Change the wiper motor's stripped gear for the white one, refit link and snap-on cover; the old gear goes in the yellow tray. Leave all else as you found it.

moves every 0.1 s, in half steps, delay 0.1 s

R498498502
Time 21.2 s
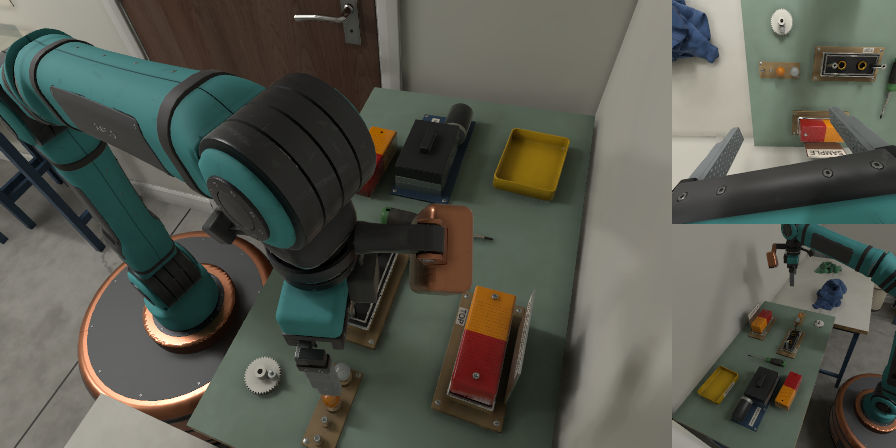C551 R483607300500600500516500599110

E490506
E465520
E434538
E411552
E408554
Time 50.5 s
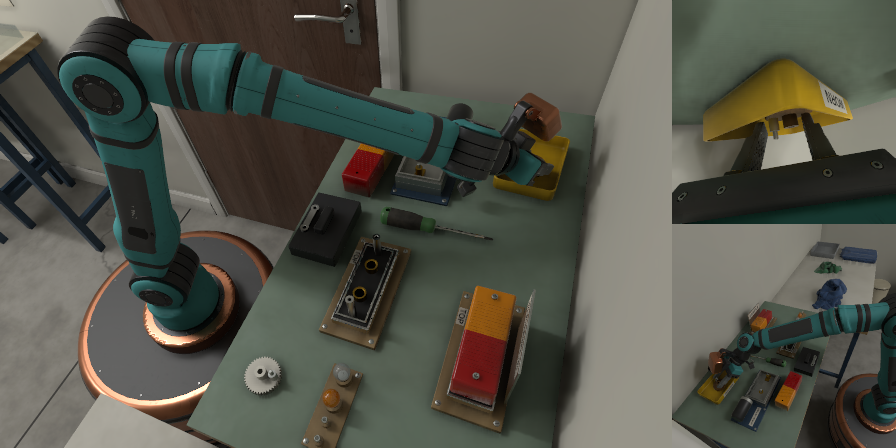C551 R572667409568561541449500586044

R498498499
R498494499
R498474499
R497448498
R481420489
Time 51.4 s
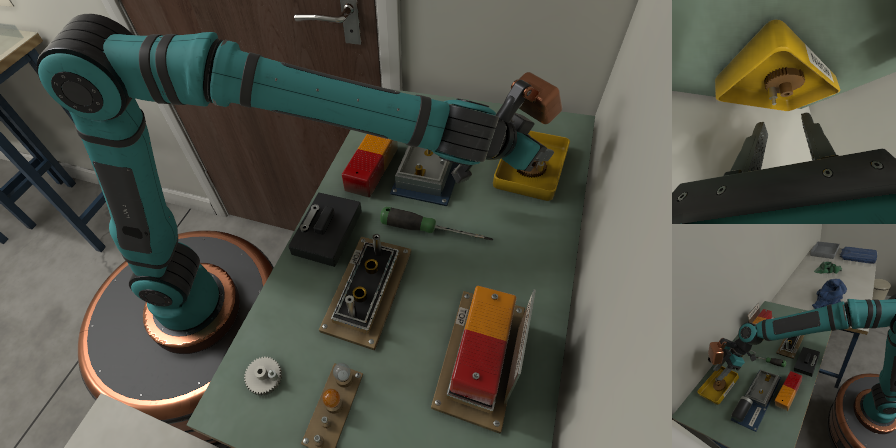C551 R568653405569560541449500586044

R388470418499506502500
R385484415499508502500
R384490416
R384496416499506502500
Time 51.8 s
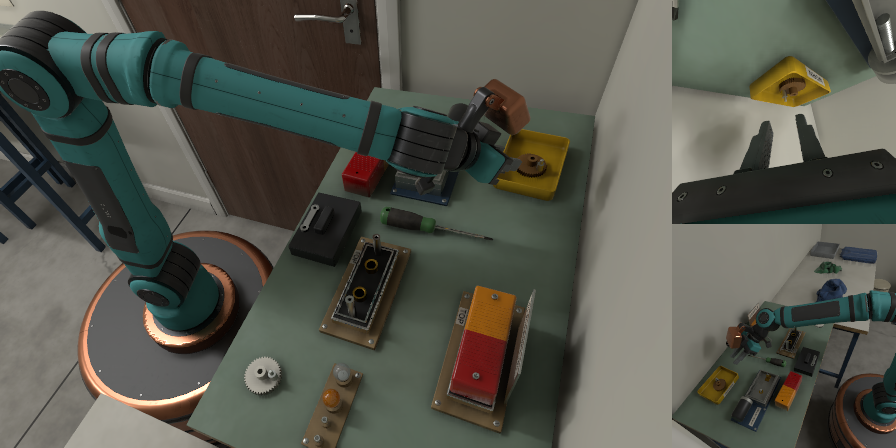C551 R550647392570561538452500588030

R385498418499506502500
R386502417498508504500
R383502417
R383502417498506504500
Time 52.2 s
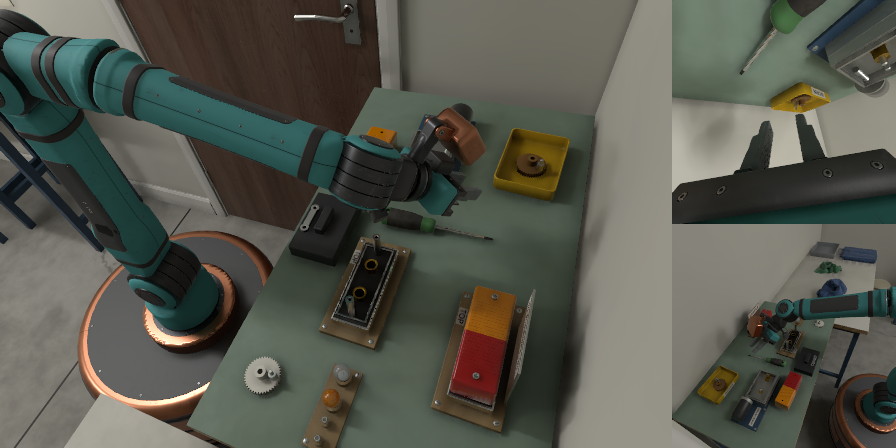C551 R531647378571562535456500590030

R383502416499506502500
R385502416499508502500
R384502417499508502500
R384502416498506504500
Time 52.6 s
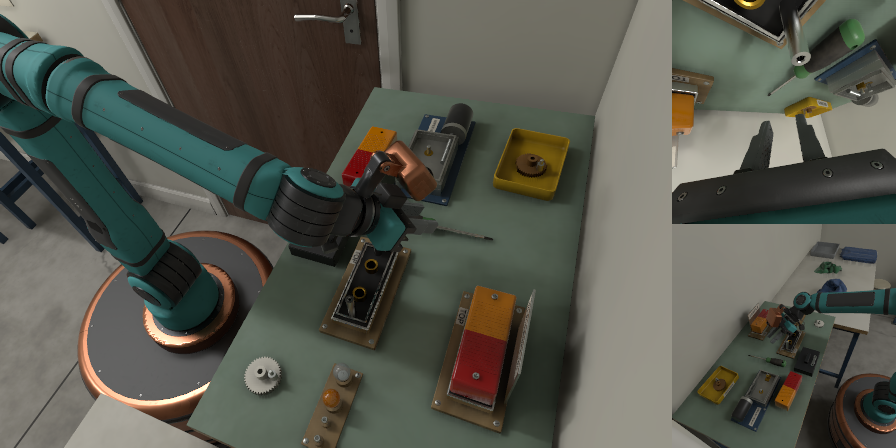C551 R511648363571562533459500591030

R384502416498506504500
R384502415498506504500
R385502417498506504500
R385500416498506504500
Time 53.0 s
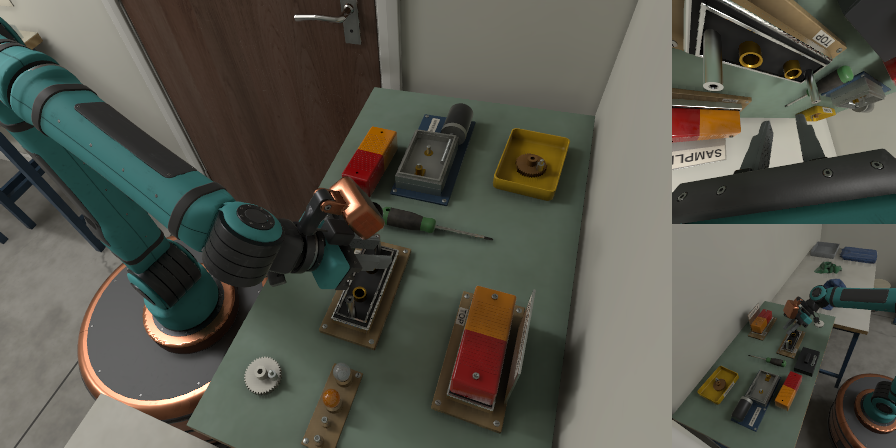C551 R492648349572563530462499593030

R385502417499506504500
R385502416499508502500
R385504415497508501500
R388508418
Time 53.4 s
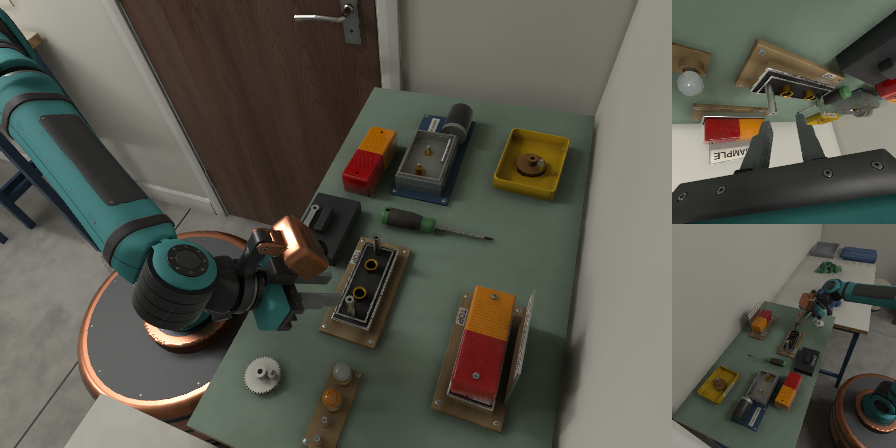C551 R473649335572564527466499594030

R390514420499506504500
R397526424499506504500
R405538432
R430548450499504502500
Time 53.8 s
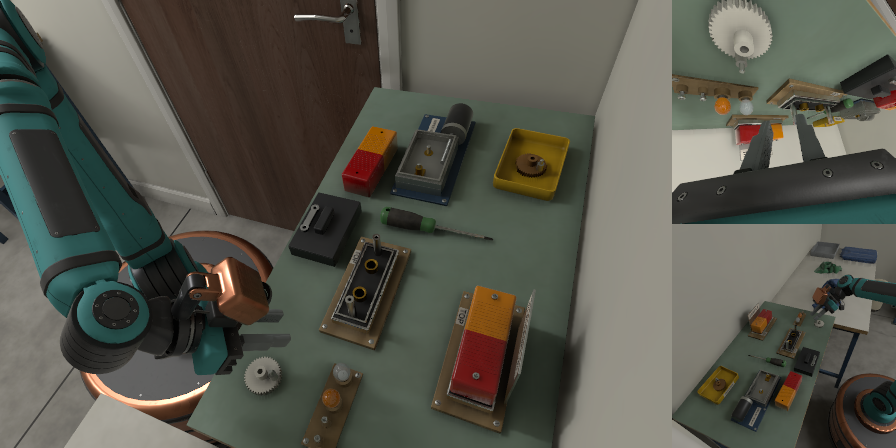C551 R455651322573565524469500595030

R456548467
R480534485
hold
R496504499
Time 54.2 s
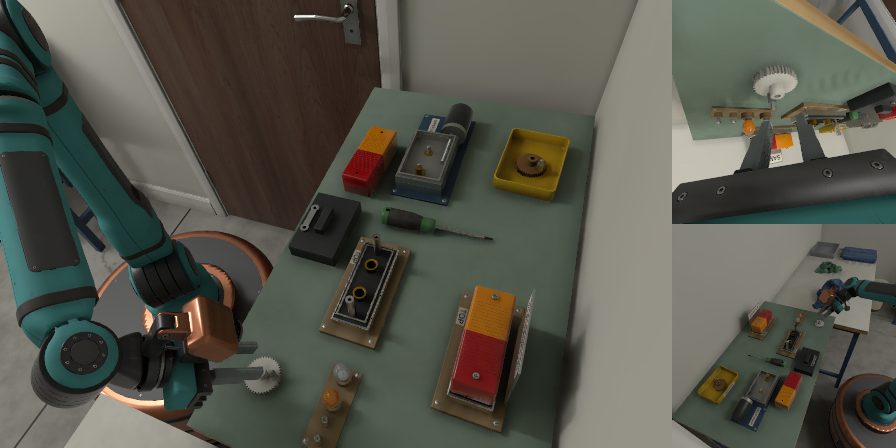C551 R446659315573565523471500596030

hold
hold
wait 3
R501498504
hold
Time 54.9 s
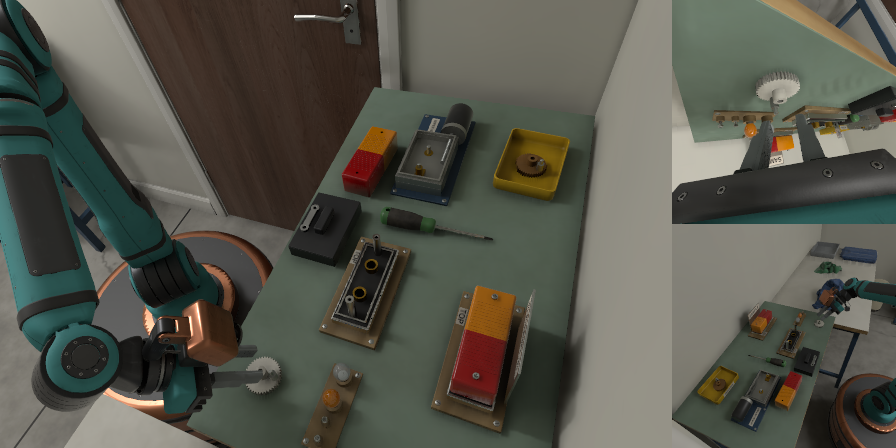C551 R445659315572565522471500596030

hold
hold
hold
R497518503
R497538503500502500500
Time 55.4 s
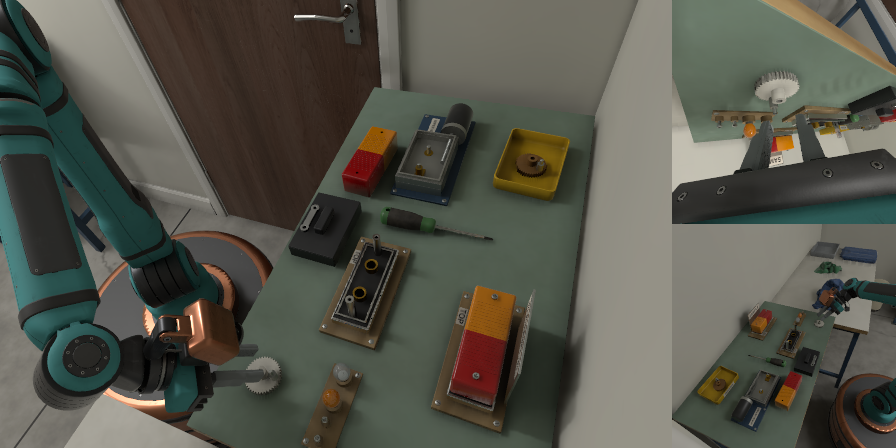C551 R446660315572565522471500596030

R497550501
R497542501
R498526501
hold
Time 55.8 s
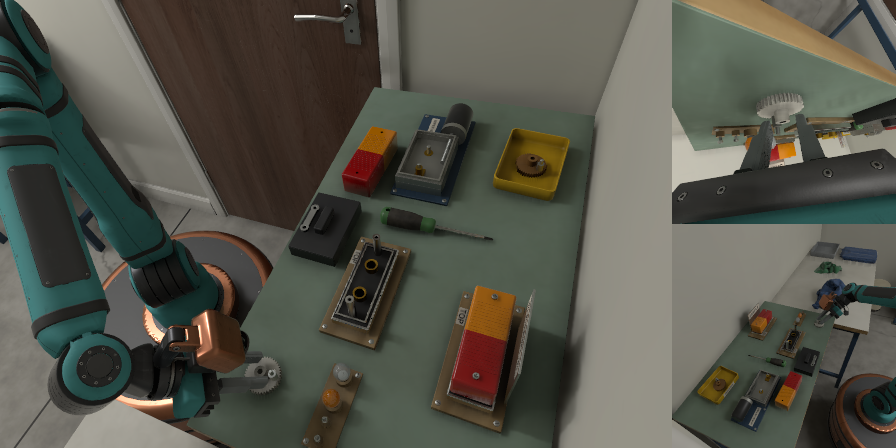C551 R445667315573565522472499596030

hold
hold
R499496502498500499470
hold
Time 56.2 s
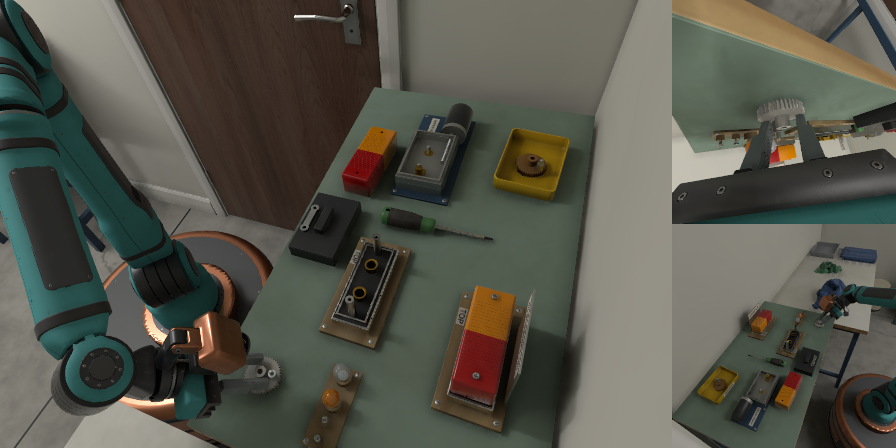C551 R445668315572565522472499596030

hold
hold
R498494501
R501474504500502500500
R505448510500504500500
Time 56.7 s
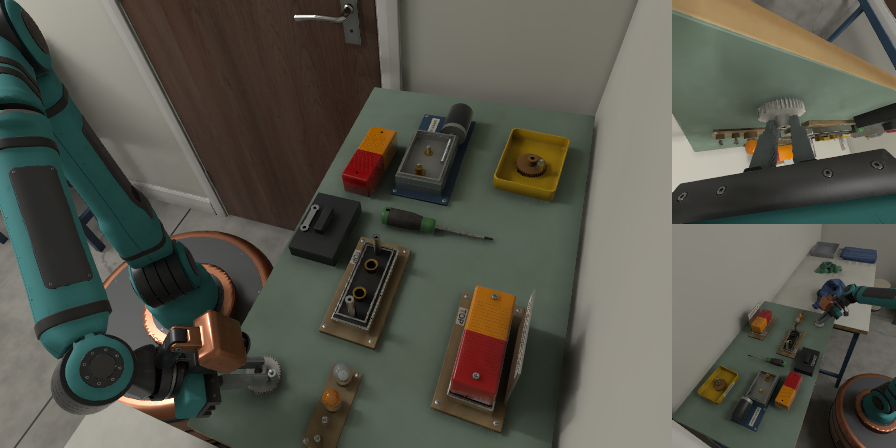C551 R445668315573565521472500596017

R521424529500512500500
R537410550500524500500
R556416574500534500500
R567428590498542500500
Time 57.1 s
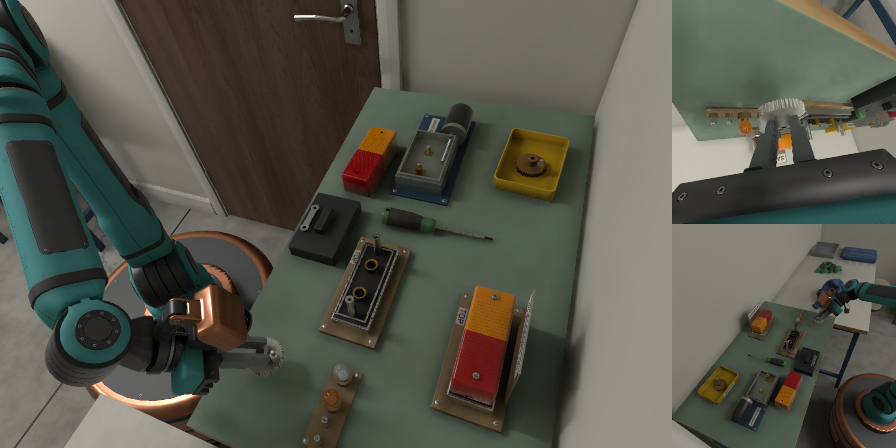C551 R450656320574566515480500598017

R571450592498544498500
R568464589498542498500
R564474584500540498500
R559482580500536498500
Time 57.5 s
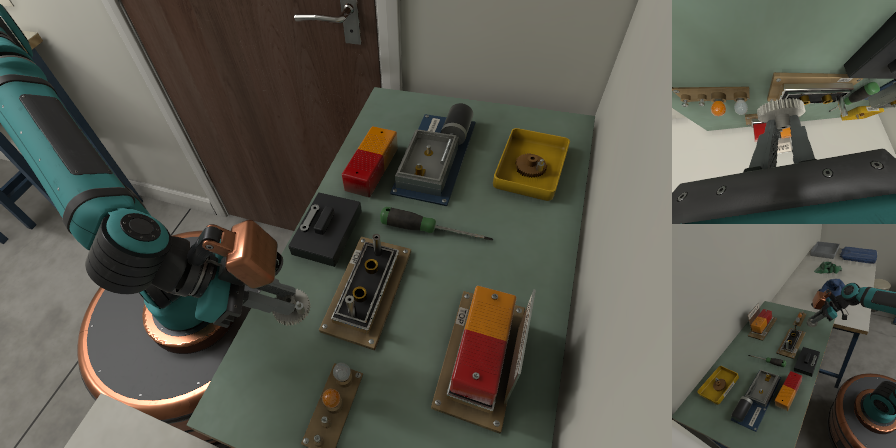C551 R461648335575566497504500600017

R555486577500536498500
R553488572500534498500
R550490569500532498500
R548492565500530498500
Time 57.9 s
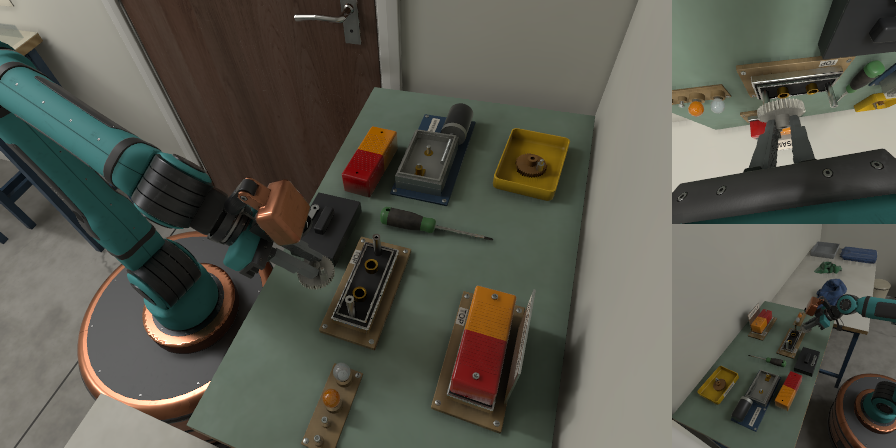C551 R471646347572566481525500597017

R547492564499528498500
R546492563501528497500
R546494562501528497500
R545496562501530497500
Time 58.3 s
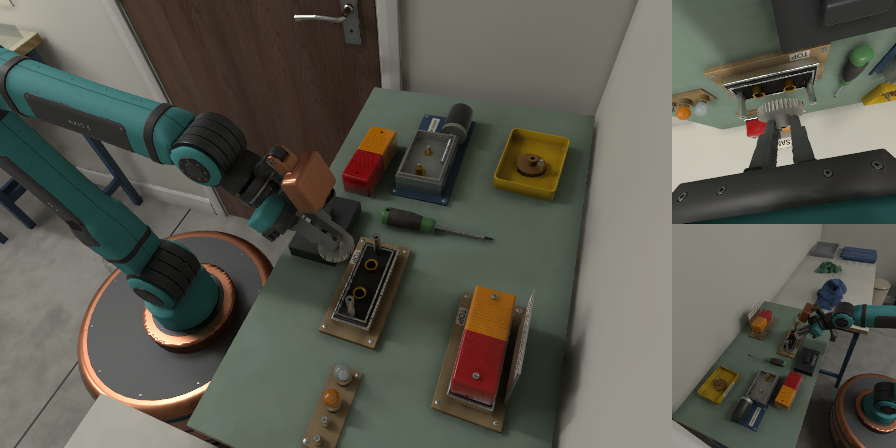C551 R479645358569566469540500591017

R548498566500532500500
R554496574500536500500
R559494583499540498500
R567494593499544498500
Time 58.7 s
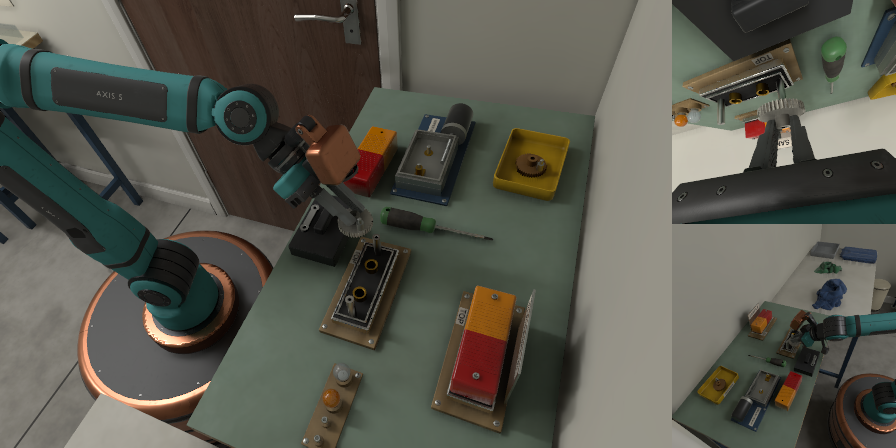C551 R487645369562566457557500582017

R572494601499548498500
R574494607499550498500
R576496610500550497500
R574498612501550499500
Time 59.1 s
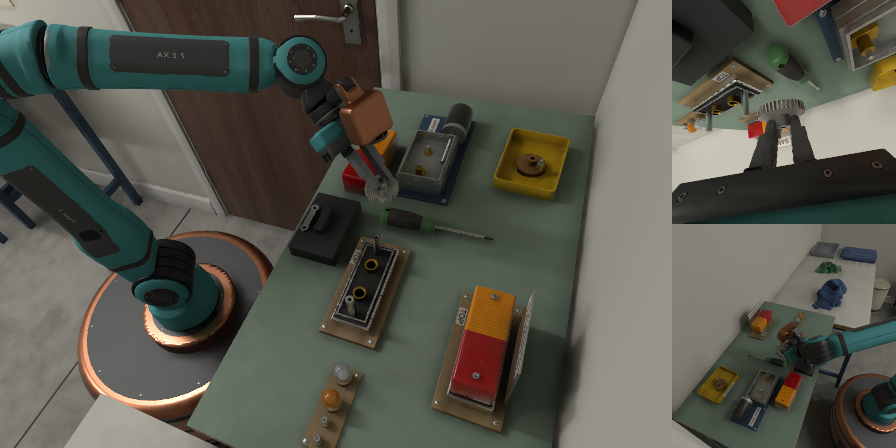C551 R499645386548565442577500564017

R574498610501550498500
R573504611500550500500
R572510608500550500500
R566522602500548500500
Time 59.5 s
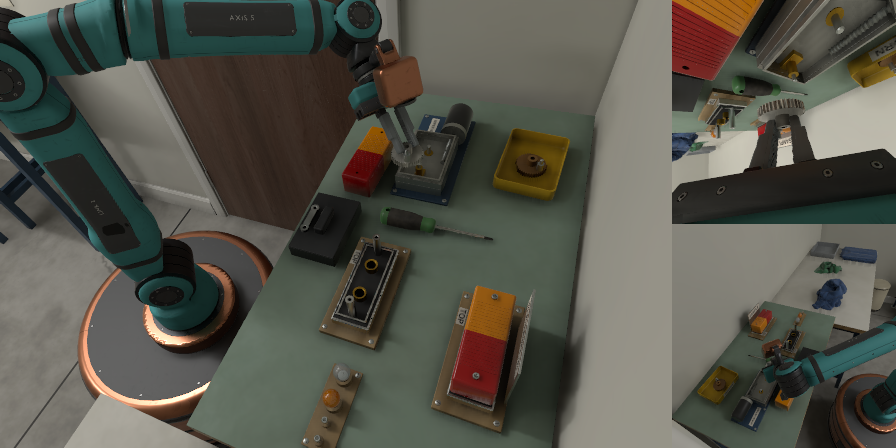C551 R512645405530565431592500539017

R561534592500542500500
R544544568502532501500
R527546542502520500500
R511532516
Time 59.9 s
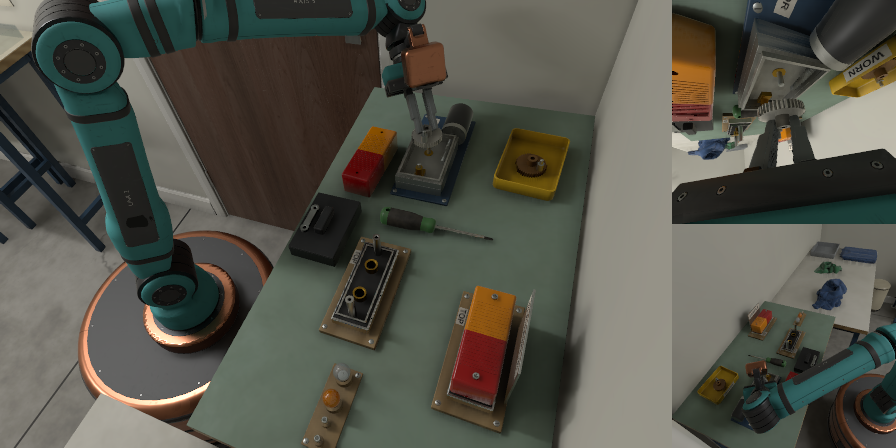C551 R522651420513565425598500517017

R501516504500504500500
hold
hold
hold
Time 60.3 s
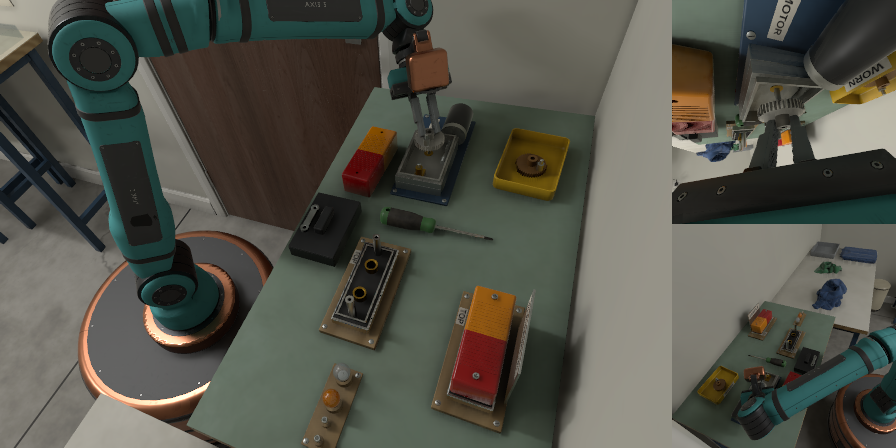C551 R523654421511565425599500514017

hold
hold
R497498495
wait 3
R498496498
hold
hold
R496508497502498500500
